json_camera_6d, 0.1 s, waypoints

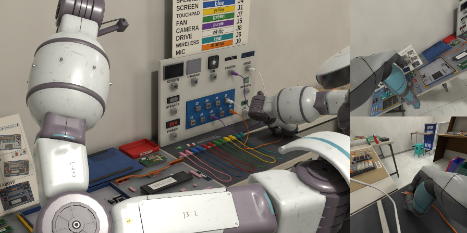R 471 80 2181, 7 55 83, 99 9 -14, 0, tips 25 43 132, 27 70 135, 9 54 82. L -247 -40 1167, -1 93 38, 63 30 -72, 119, tips 21 14 152, 30 -130 154, 6 -130 154. Base. Camera 887, 1 -93 -38
{"right": {"position": [0.471, 0.080, 2.181], "rotation": [0.145, -0.833, 0.533, 0.987, 0.085, -0.136], "gripper": 0.000, "thumb": [0.025, 0.043, 0.132], "index": [0.027, 0.070, 0.135], "middle": [0.009, 0.054, 0.082]}, "left": {"position": [-0.247, -0.040, 1.167], "rotation": [0.780, -0.226, 0.584, 0.626, 0.302, -0.719], "gripper": 0.119, "thumb": [0.021, 0.014, 0.152], "index": [0.030, -0.130, 0.154], "middle": [0.006, -0.130, 0.154]}, "base": [0.000, 0.000, 0.000]}

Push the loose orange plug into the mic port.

{"right": {"position": [0.472, 0.080, 2.182], "rotation": [0.144, -0.834, 0.533, 0.987, 0.084, -0.136], "gripper": 0.000, "thumb": [0.026, 0.053, 0.129], "index": [0.029, 0.060, 0.130], "middle": [0.009, 0.055, 0.079]}, "left": {"position": [-0.247, -0.040, 1.167], "rotation": [0.780, -0.225, 0.584, 0.626, 0.302, -0.719], "gripper": 0.119, "thumb": [0.021, 0.014, 0.152], "index": [0.030, -0.130, 0.154], "middle": [0.006, -0.130, 0.154]}, "base": [0.000, 0.000, 0.000]}
